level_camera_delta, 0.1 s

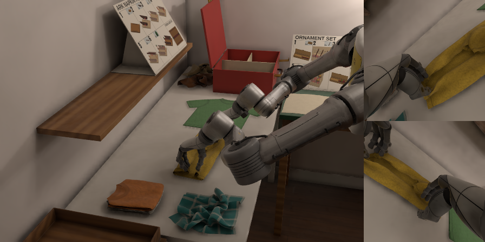R 138 841 1497, 1 100 0, -94 1 35, 35, tips 14 25 134, 24 76 135, 7 76 135, -11 77 131. L 9 849 1317, 0 100 0, 91 0 -41, 26, tips 15 -30 134, 25 -73 135, 6 -72 135, -11 -68 131. Base. Camera 888, -2 45 89, 100 4 0

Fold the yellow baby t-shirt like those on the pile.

R505480497500487500499t500500500i500500500m500500500r500499500 L507482491500513500501t500500499i500500499m500500500r500501500 B500500500
